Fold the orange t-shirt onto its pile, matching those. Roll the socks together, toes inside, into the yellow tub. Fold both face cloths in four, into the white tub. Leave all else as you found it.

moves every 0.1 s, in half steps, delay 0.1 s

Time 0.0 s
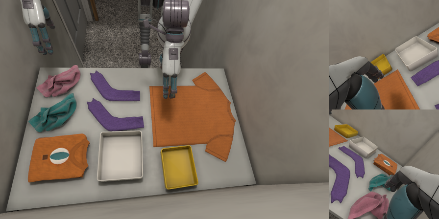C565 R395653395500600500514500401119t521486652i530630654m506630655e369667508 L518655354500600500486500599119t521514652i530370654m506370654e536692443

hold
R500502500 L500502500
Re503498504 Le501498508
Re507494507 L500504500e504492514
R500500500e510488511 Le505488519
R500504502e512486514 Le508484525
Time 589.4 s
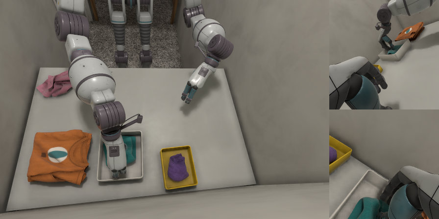C565 R478693276500600500508500400028t522534653i530582654m506582655e419644402 L549682356488597479548524585044t521474653i530410654m506410654e565677490

R500500500
hold
hold
R500492500
R500484500498500500500
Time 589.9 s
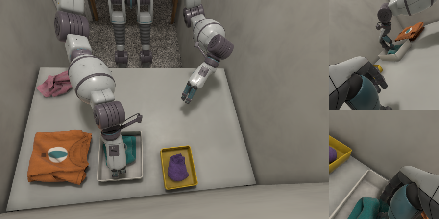C565 R478693276500600500508500400027t521534653i530582654m506582655e418645402 L549682356488597479548524585044t521474653i530410654m506410654e565677490

R500476498
R500476498498500500500
R498472498498500500500
R498468500498500500500
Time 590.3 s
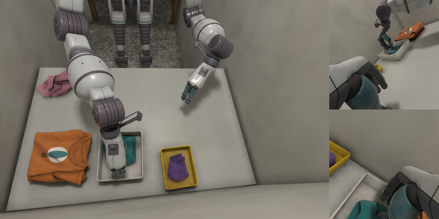C565 R478688276500600498508498400027t521534653i530582654m506582655e417645402 L549682356488597479548524585044t521474653i530410654m506410654e565677490

R496466499496500501500
R496466499495500503500
R490468502493500505500
R485468508493500507500
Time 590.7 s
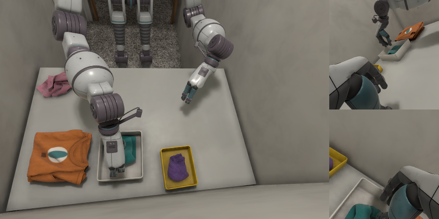C565 R477682276499600496508496400027t521534653i530582654m506582655e416644402 L549682356488597479548524585044t521474653i530410654m506410654e565677490

R476472513493500509500e467506505
R472474514493500509500
R469480516493500509500
R469482516495498507500
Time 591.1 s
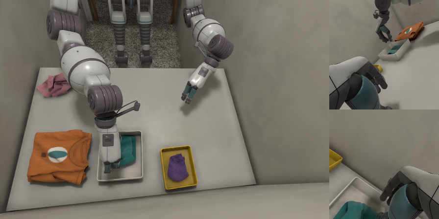C565 R472676278493599490508490401027t521534653i530582654m506582655e410646403 L549682356488597479548524585044t521474653i530410654m506410654e565677490

R472486514495498507500
R474490514497500506500
R480494513497500504500
R480494509497500504500
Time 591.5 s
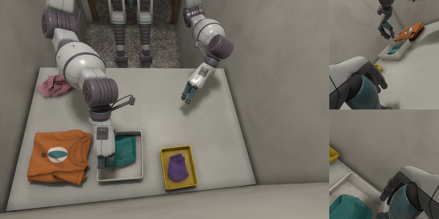C565 R466673281489598486510487401027t521534653i530582654m506582655e404648406 L549682356488597479548524585044t521474653i530410654m506410654e565677490

R487496504
hold
hold
R502500500
R502500502
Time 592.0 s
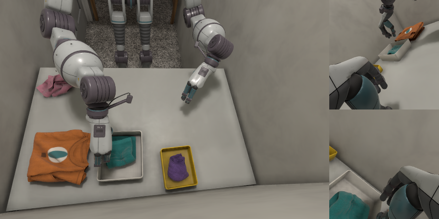C565 R464672282488598485510486401027t521534653i530582654m506582655e402649407 L549682356488597479548524585044t521474653i530410654m506410654e565677490

R505506507502500498500
R510512514505498497500
R515518519509498497500
R519522521511498496500
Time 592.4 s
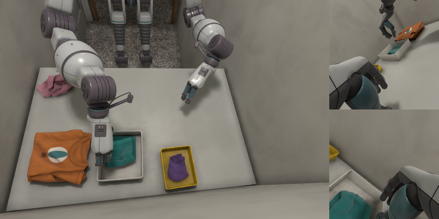C565 R465674283489598486510488401027t521534653i530582654m506582655e402649407 L549682356488597479548524585044t521474653i530410654m506410654e565677490

R523528524511498494500
R520536525513496492500
R519540523515496492500
R515542519515496492500
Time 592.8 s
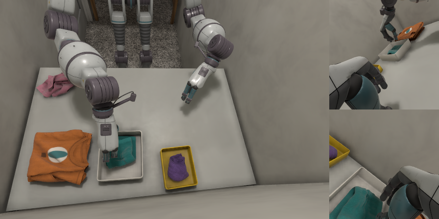C565 R469679289493600494512495401027t521534653i530582654m506582655e404651409 L549682356488597479548524585044t521474653i530410654m506410654e565677490

R510546514515496492500
R507546507515496492500
R504540503
R502532500
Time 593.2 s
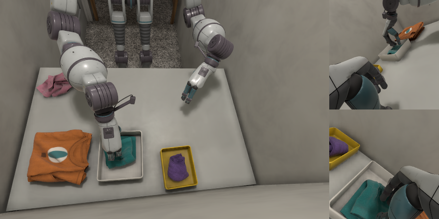C565 R472688292498600505515505401027t521534653i530582654m506582655e406652410 L549682356488597479548524585044t521474653i530410654m506410654e565677490

R498528502
R498522502
R498514500
hold
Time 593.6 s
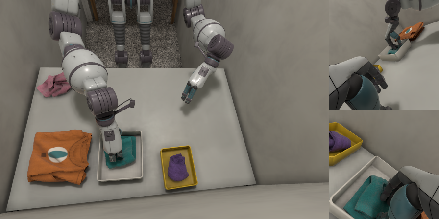C565 R472694292499600506515507401027t521534653i530582654m506582655e407653411 L549682356488597479548524585044t521474653i530410654m506410654e565677490

hold
hold
R500508500
R500512500
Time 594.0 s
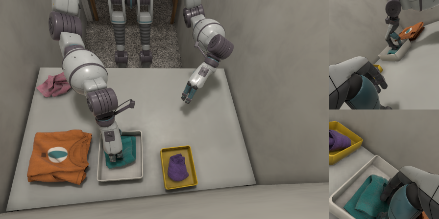C565 R472695292499600506515506401027t521534653i530582654m506582655e407653411 L549682356488597479548524585044t521474653i530410654m506410654e565677490

R500512500
R500504500
hold
R500502500502500500500
hold
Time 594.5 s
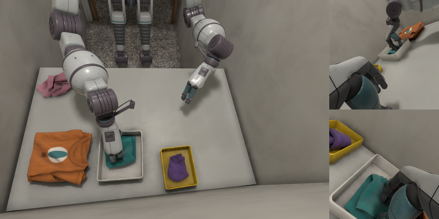C565 R472696292499600506515506401027t521534653i530582654m506582654e407654411 L549682356488597479548524585044t521474653i530410654m506410654e565677490

hold
hold
Rt500498500i499502500m500503500
R500502498t500494500i499506501m500507500
R501502494t500491500i499511501m500512500
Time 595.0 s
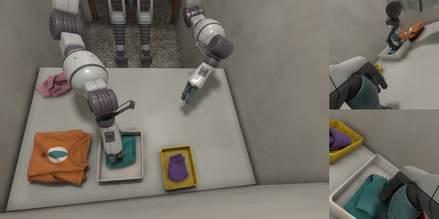C565 R472696292499600507515507401029t521533653i530582654m506583654e407653411 L549682356488597479548524585044t521474653i530410654m506410654e565677490

R501502492t500491500i500514500m500514500
R501504492i500512500m500511500
R501504492m500507500
R501502490i501504500
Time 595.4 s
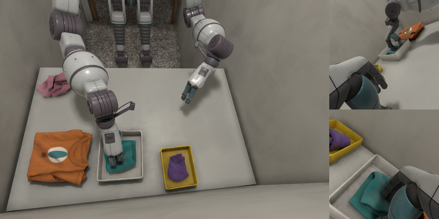C565 R472696291499600507515507401051t521524653i529595655m506596654e408653410 L549682356488597479548524585044t521474653i530410654m506410654e565677490

R503502492i501502500m500501501
R503502494i501500500m500500501
R501504494i500499500m500499501
R501502496i500498500m500498501
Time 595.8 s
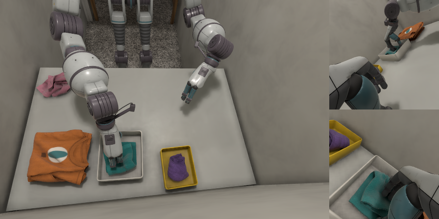C565 R472696289499600507515507401053t521523653i530597655m506597654e409652409 L549682356488597479548524585044t521474653i530410654m506410654e565677490

Ri500498500m500498500
Rm500498500
Ri500498500m500498500
Ri500498500
R500504502498500500500i500498500m500498500
R500506502494500499500
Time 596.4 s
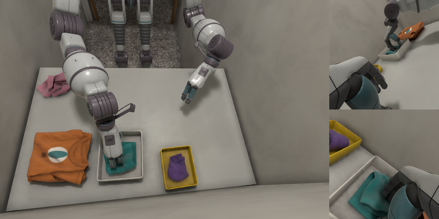C565 R472696289499600506515507401050t521523653i530594655m506594654e409652409 L549682356488597479548524585044t521474653i530410654m506410654e565677490

R499508504490500499500
R499508504486500498500i500499500
R499510504484500498500i500499500
R499508504484500498500e480518523
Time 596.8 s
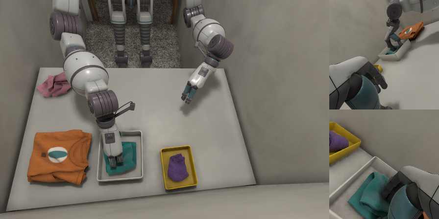C565 R472697289499600501515501401049t521523653i530593655m506593654e407654412 L549682356488597479548524585044t521474653i530410654m506410654e565677490

R499508504488500498500
R500506502490500499500
R502506502
Rm500500501
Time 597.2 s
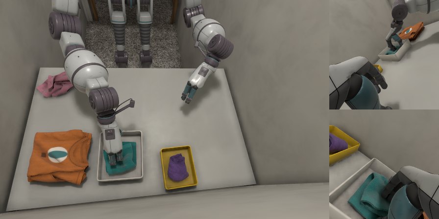C565 R472698289501600491515491402049t521523653i530592654m506592654e404657416 L549682356488597479548524585044t521474653i530410654m506410654e565677490

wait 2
Rm500501500
Rt500501500i500498500m500497500
R501504496t500505500i500495500m500494499
R501504494498500500500t500508500i500492500m500494500
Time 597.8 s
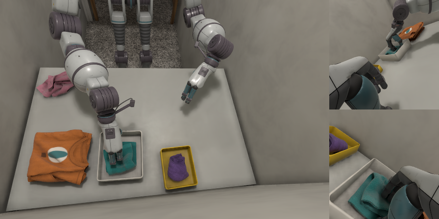C565 R472698289501599489514489402047t521524653i530591655m506591655e404658416 L549682356488597479548524585044t521474653i530410654m506410654e565677490

R501504492t500510500i500495500m500495500
R501504492498500500500t500503500i500495500m500495500
R501502492498500500500t500503500i500495500m500495500
R501504492498500500500t501503499i500497499m500499499
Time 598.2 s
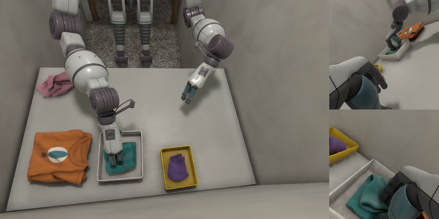C565 R472698287502599487514487402032t521532653i530584655m506584654e404658416 L549682356488597479548524585044t521474653i530410654m506410654e565677490

Rt501514497i500492498m500496499
Rt502520495i500488497m500494498
Rt501515496i500491498m500496499
Rt500506499m500497500
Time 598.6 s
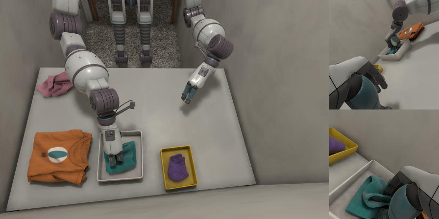C565 R473698286502599486514486402012t522545650i530576653m506579653e405657416 L549682356488597479548524585044t521474653i530410654m506410654e565677490

Rt500501500i500498500
Rt500498501i500500501m500499501
R502504500500498500500t500497501
R502502500502498500500i500501500
R500502500506500501500t499495501i500504500m500502500
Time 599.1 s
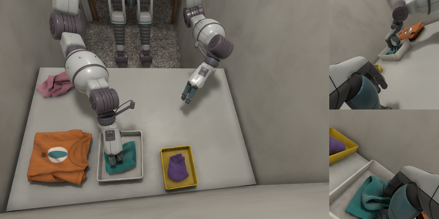C565 R473698286502599486515486402014t522542652i530576654m506578654e405657416 L549682356488597479548524585044t521474653i530410654m506410654e565677490

R500500500512500502500t499492502i500507501m500505501
R500498500520500503500t499492501i500507501m500506500
R500496498524500504500i500507501
R500496498524500504500m500504501
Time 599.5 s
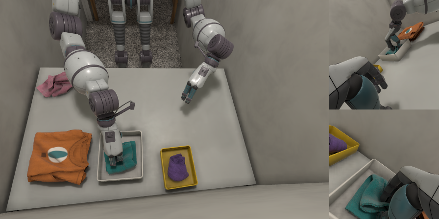C565 R473698287501600492515492401024t521536653i530580654m506581654e406655413 L549682356488597479548524585044t521474653i530410654m506410654e565677490

R500498498520500503500i500504501m500503501
R500496498516500502500
R500498500512500502500
hold
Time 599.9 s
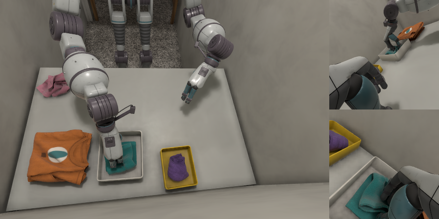C565 R473696287499600506515507401032t521532653i530585655m506585654e410650407 L549682356488597479548524585044t521474653i530410654m506410654e565677490

hold
Rm500499500
Ri500500499
R500502498t501503500i500495500m500497500
R501502494502502500500t501504500m500495500
R501500492504500501500t500504500i500495500m500495500
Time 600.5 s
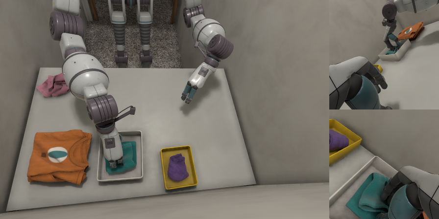C565 R473696287498599510515510402032t521533653i530585655m506585655e411649406 L549682356488597479548524585044t521474653i530410654m506410654e565677490

R501500494504500501500t500503500i500494500m500495500
R501500494504500501500t500503500i500494500m500495500
R499500494t500503500i500494500m500495500
R501496494500500500500t500504500i500493499m500495500
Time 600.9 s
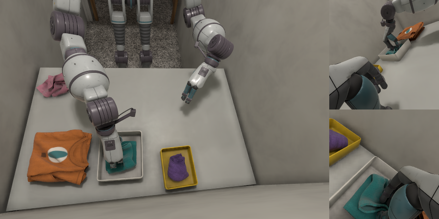C565 R473696286498599512515512402022t521537653i530578655m506579654e413647404 L549682356488597479548524585044t521474653i530410654m506410654e565677490

R501496496498500500500t500504500i500494500m500495500
R501496496496500499500t500504500i500494500m500495500
R501496496496500499500t500504500i500494500m500495500
R501496496t500505500i500493500m500495500
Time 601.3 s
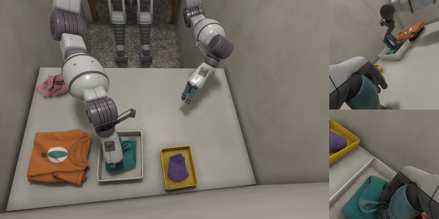C565 R473695285498599512515512402010t522541653i530571655m506573655e413646404 L549682356488597479548524585044t521474653i530410654m506410654e565677490

R500498498498500500500t500505500i500493499m500495500
Rt500506500i500493499m500495500
R500502500t500503499i500496498m500494499
Rm500494500
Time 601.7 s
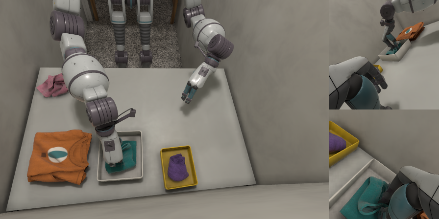C565 R473694284498599510515510402003t521543654i530566656m506567655e412647404 L549682356488597479548524585044t521474653i530410654m506410654e565677490

Rt501516496i499490497m500496498
Rt502527492i499485494m501494496
Rt503535487i499480491m501492494
R500494498
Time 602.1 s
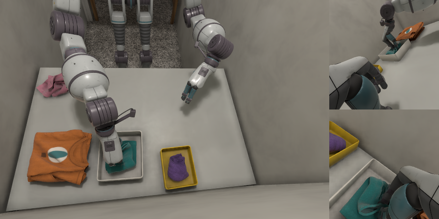C565 R473695284498599510515510402001t521542654i530564655m505564655e412647404 L549682356488597479548524585044t521474653i530410654m506410654e565677490

R501486496500502500500
R503476494498504500500
R503472494498504500500
R503468492498506500500
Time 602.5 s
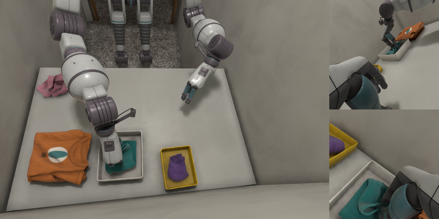C565 R473693284498599510514510401001t520544654i526565655m505565655e413646403 L549682356488597479548524585044t521474653i530410654m506410654e565677490

R503462490498506500500
R508460489496510499500
R509462491494512499500
R515468492494512501500
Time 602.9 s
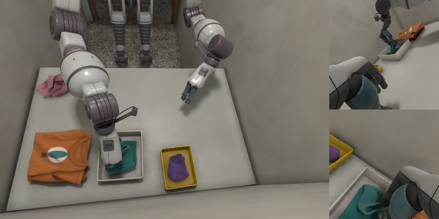C565 R474684282499600508509508401001t519544654i526565655m505565655e414644402 L549682356488597479548524585044t521474653i530410654m506410654e565677490

R515472494494510501500
R515476494496508501500
R509484497498508500500
R507492497
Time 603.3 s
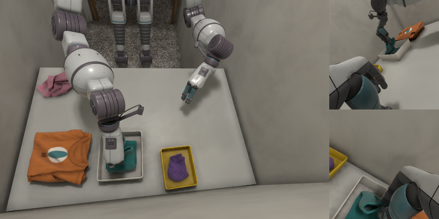C565 R477678280500600504501504400001t519544654i526565655m505565655e416643401 L549682356488597479548524585044t521474653i530410654m506410654e565677490

hold
hold
hold
hold
R501498508494500501500e487508508
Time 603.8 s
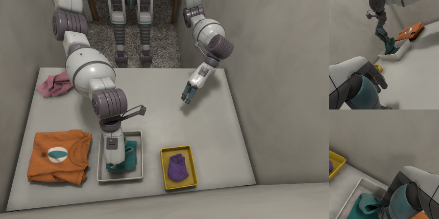C565 R478677280500600504499504400001t519544654i526565655m505565655e417643400 L549682356488597479548524585044t521474653i530410654m506410654e565677490

R504498517490502500500e479520517
R502498525488502500500
R502502527486504500500
R502508527486504500500e470526528
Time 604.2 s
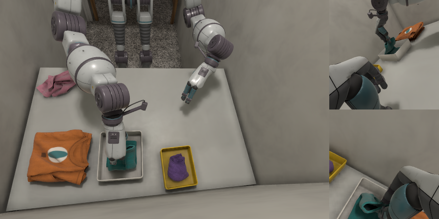C565 R478677283500600497498497400001t519544654i526565655m505565655e414646403 L549683356488597479548524585044t521474653i530410654m506410654e565677490

R502520529486502500500e468526527
R498534526486502502500
R500544526486502500500
R501540522488500500500
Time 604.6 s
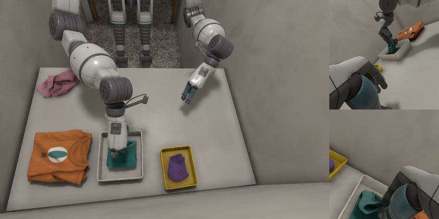C565 R478682288499599486496486401001t519545654i526566655m505566655e409652410 L549682356488597479548524585044t521474653i530410654m506410654e565677490

R499536518488500500500
R500532514490500500500
R500532512492500501500
R499524508494500501500
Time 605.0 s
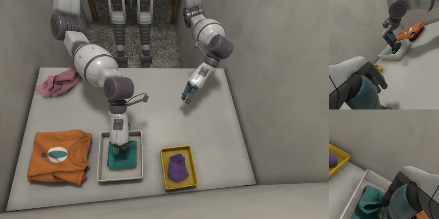C565 R478689292499598479496479402001t519545654i526566656m505566655e406658416 L549682356488597479548524585044t521474653i530410654m506410654e565677490

R499518504494500501500
R500510502
hold
hold
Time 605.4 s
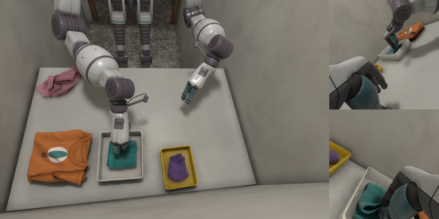C565 R478692292499597476496475403001t519545654i526566656m505566655e405660419 L549682356488597479548524585044t521474653i530410654m506410654e565677490

R500506500
R500510502
R498512502
R498510502
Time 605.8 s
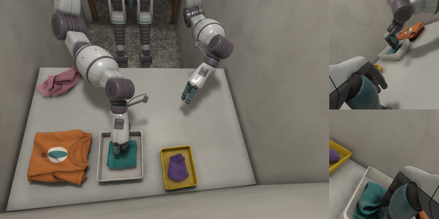C565 R478693292499597476496476403001t519545654i526566656m505566655e405661420 L549682356488597479548524585044t521474653i530410654m506410654e565677490

hold
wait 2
Rt505530489
Rt504521492i503485494m501496496
Rt503502498i503504500m501509499
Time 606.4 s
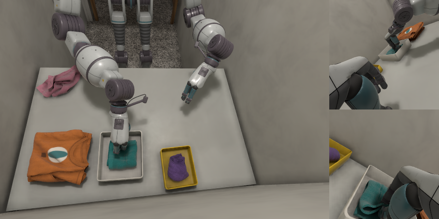C565 R478694293499597476496476403001t519545654i526566656m505566655e405661420 L549682356488597479548524585044t521474653i530410654m506410654e565677490

Rt502489499i503516499m501512499
Rt501486500i501517500m500515500
Rt500486501i501516499m500511501
Rt500495500i501505499
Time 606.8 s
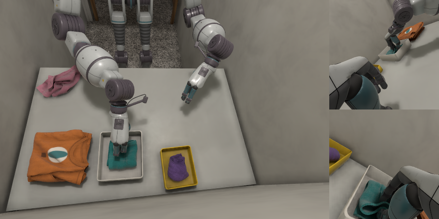C565 R478694293499597476496476403022t521537653i529579655m506579654e405661420 L549682356488597479548524585044t521474653i530410654m506410654e565677490

Rm500501500
Rt500501500
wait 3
R500498502
hold
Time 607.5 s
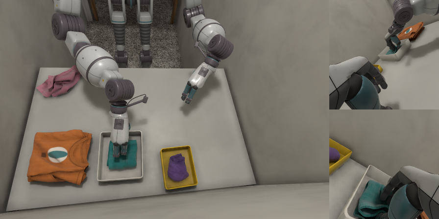C565 R478694293499597476496475403032t521532653i530584654m506584654e405661420 L549682356488597479548524585044t521474653i530410654m506410654e565677490

hold
hold
hold
R500498500
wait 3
